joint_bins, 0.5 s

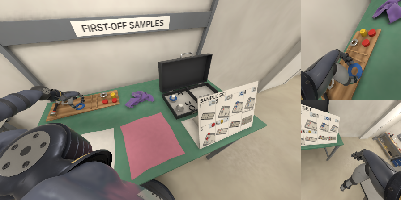R joints 2 77 45 115 84 -103 16, 386 -472 1225, 0 0 -100, 100 0 0, 96, tips 15 -12 123, 21 106 124, 4 106 125, -13 107 122, -28 104 102. L joints 94 121 -112 89 105 -35 -27, 264 701 937, 2 1 -100, -97 -26 -2, 41, tips 15 -13 124, 24 -67 125, 6 -71 125, -10 -43 56, -22 -42 51. Torso joints 748. Base. Head 32 46. Camera 119 42 1460, 59 36 -72, 52 -85 0

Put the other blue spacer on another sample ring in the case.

128 128 128 128 128 128 128 255 128 128 128 128 128 128 128 128 128 128 128 128 128 128 128 98 120 141 179 83 148 192 69 128 128 128 128 128 128 128 128 128 128 128 128 128 128 128 128 128 128 128 128 128
